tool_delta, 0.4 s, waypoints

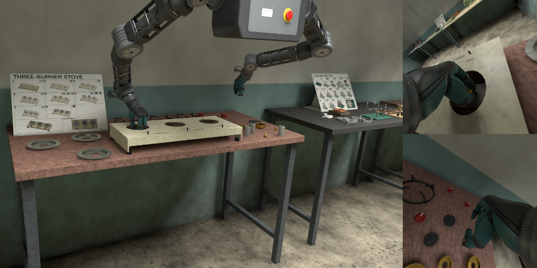R 226 314 1932, 0 100 -1, -25 1 97, 16, tips 17 25 106, 17 69 107, 6 43 75, -10 41 66. L -266 436 1519, 0 100 1, -83 -1 55, 6, tips 15 -35 124, 25 -55 125, 6 -58 125, -10 -43 56. Base. Camera 490, 2 27 96, 100 -6 0

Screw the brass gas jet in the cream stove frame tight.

R500500499500500500501t500500500i500500500m500500500r500500501 L497500499500501508494t500498500i500501500m500501500r500500500 B500500500
